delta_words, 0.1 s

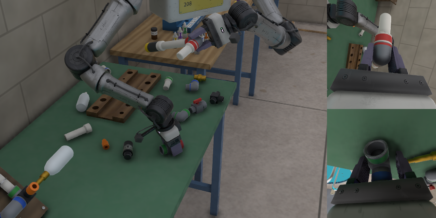R 8 889 1159, 23 97 12, -45 -1 89, 59. L 90 519 1214, -88 38 -28, -42 -90 9, 34. Base. Camera 1730, -1 53 84, 100 3 0

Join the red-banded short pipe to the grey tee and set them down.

R near 1 close 38 L up 1 tipaway 1 tipleft 1 close 34
